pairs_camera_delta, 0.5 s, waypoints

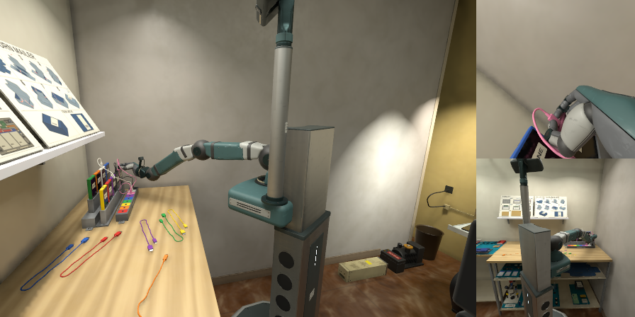R -686 44 1324, -97 -2 -23, -22 -19 96, 1, tips 20 36 107, 18 58 109, 6 45 62. Base. Camera 501, 3 -98 -20

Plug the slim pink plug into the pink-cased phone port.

position x=+1 y=-3 z=+0 rotation rx=+0.0 ry=+0.0 rz=+0.1 grip=+8 thumb thumb_x=-3 thumb_y=-7 thumb_z=+0 index index_x=-1 index_y=+6 index_z=-1 middle middle_x=+0 middle_y=-1 middle_z=+9 | base forward=+0 left=+0 turn_left=+0.0
